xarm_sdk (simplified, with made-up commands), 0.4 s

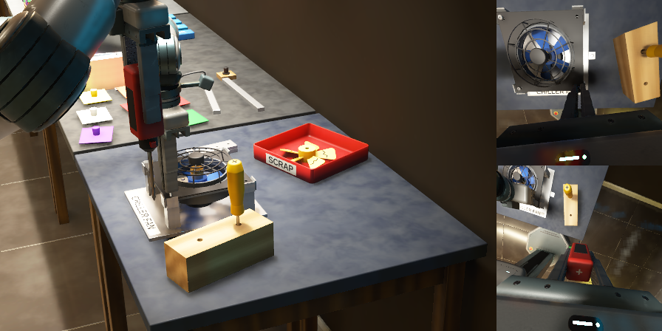R 367 -334 357, 1 0 -100, 17 -99 0, 42. L 456 -78 99, 0 0 -100, 12 -99 0, 7. Base. Camera 135 -1433 777, 30 85 -42, 94 -35 -3
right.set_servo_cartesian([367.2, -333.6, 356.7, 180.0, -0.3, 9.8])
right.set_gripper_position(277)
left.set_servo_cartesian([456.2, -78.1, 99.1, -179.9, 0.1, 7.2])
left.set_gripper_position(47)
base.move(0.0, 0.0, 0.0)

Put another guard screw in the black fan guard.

right.set_servo_cartesian([367.2, -333.4, 357.8, 179.9, -0.3, 9.8])
right.set_gripper_position(208)
left.set_servo_cartesian([455.9, -78.2, 89.8, -180.0, 0.0, 7.2])
left.set_gripper_position(1)
base.move(0.0, -0.1, 0.0)
